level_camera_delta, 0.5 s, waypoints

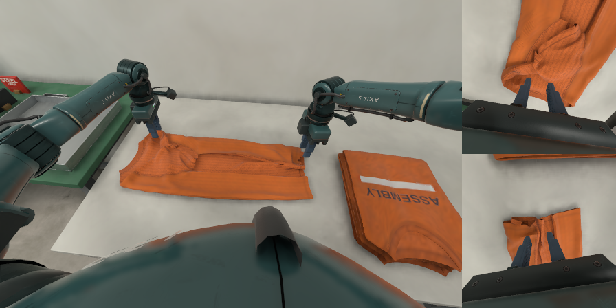R 246 474 417, 0 100 -6, 0 -6 -100, 32. L -264 464 496, 1 100 -3, 0 -3 -100, 31. Base. Head 10 50. Camera 1379, 0 77 64, 100 0 0

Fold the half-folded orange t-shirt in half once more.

R500500500500500500500 L500500500500500500500 B514424584
